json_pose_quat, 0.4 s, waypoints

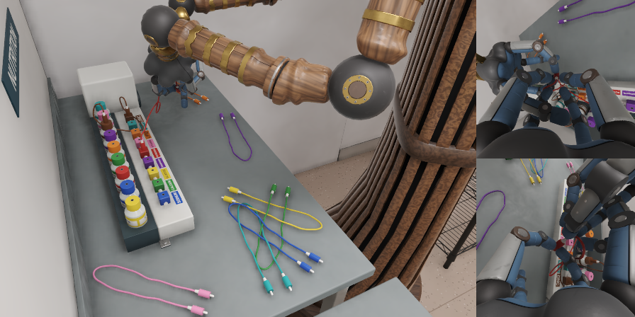R 621 98 1040, -19 74 -64, 97 24 0, 5, tips 0 -12 162, 116 0 177, 1 13 162, -127 0 172. L 613 127 1086, 21 -61 -77, -85 27 -45, 27, tips 0 24 179, 24 0 179, 0 -23 179, -24 0 179. Base. Camera 219 988 1562, 19 -75 -63, -97 -24 1
{"right": {"position": [0.621, 0.098, 1.040], "rotation": [0.334, -0.558, -0.714, -0.260], "gripper": 0.005, "thumb": [0.000, -0.012, 0.162], "index": [0.116, 0.000, 0.177], "middle": [0.001, 0.013, 0.162], "ring": [-0.127, 0.000, 0.172]}, "left": {"position": [0.613, 0.127, 1.086], "rotation": [0.078, 0.505, -0.792, 0.333], "gripper": 0.027, "thumb": [0.000, 0.024, 0.179], "index": [0.024, 0.000, 0.179], "middle": [0.000, -0.023, 0.179], "ring": [-0.024, 0.000, 0.179]}, "base": [0.000, 0.000, 0.000]}

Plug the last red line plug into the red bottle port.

{"right": {"position": [0.621, 0.099, 1.040], "rotation": [0.333, -0.558, -0.714, -0.260], "gripper": 0.000, "thumb": [0.001, 0.006, 0.146], "index": [0.116, 0.000, 0.176], "middle": [-0.001, -0.015, 0.137], "ring": [-0.123, 0.000, 0.175]}, "left": {"position": [0.614, 0.125, 1.084], "gripper": 0.030, "index": [0.023, 0.000, 0.179], "middle": [0.001, -0.026, 0.180], "ring": [-0.023, 0.000, 0.179]}}
